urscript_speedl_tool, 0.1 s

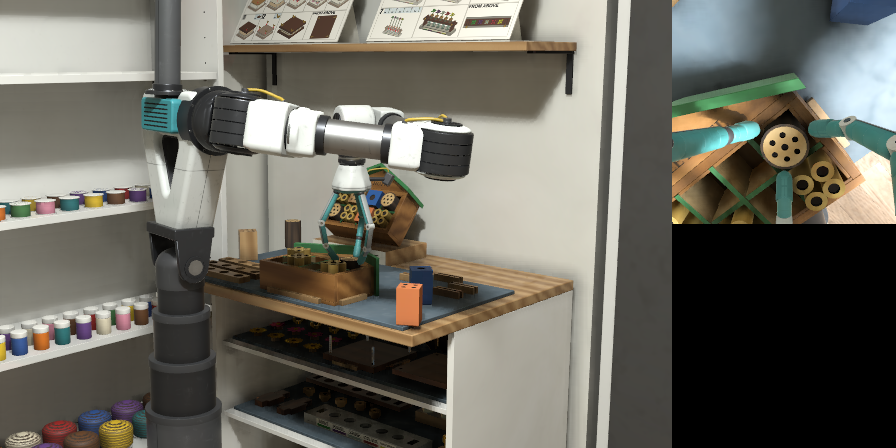R 32 433 2023, -1 100 0, -39 0 -92, 51, tips 0 -32 199, 28 16 200, -27 16 200. Base. Camera 1370, 0 18 98, 100 0 0

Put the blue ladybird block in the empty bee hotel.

speedl(in_tool([0.102, -0.002, -0.136, 0.00, 0.00, 0.00]), a=5)
rq_move(176)
set_thumb([0.000, -0.037, 0.000])
set_index([0.018, 0.020, 0.000])
set_middle([-0.030, 0.010, 0.000])
set_base([0.000, 0.000, 0.00])
